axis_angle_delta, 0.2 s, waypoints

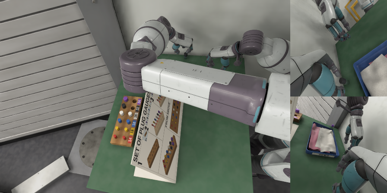R 442 -101 88, 0 -1 -100, 100 9 0, 36, tips 21 29 154, 30 86 154, 6 86 154. L 663 -84 85, 20 -21 -96, 71 70 0, 18, tips 21 -31 153, 23 -85 155, 9 -55 93. Base. Camera 122 564 945, 47 -27 -84, -68 -72 -14

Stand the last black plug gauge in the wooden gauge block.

right position: 0.0 0.0 -0.1; rotation: 0.78 0.63 0.04 0.1; thumb: 0.0 0.0 -0.1; index: 0.0 0.0 0.0; middle: 0.0 0.0 0.0
left position: -0.3 -2.0 -1.5; rotation: -0.68 -0.50 -0.54 0.6; gripper: 1.8; thumb: 0.0 0.0 0.0; index: 0.0 0.0 0.0; middle: 0.0 0.0 0.0
base: 0.0 0.0 0.0
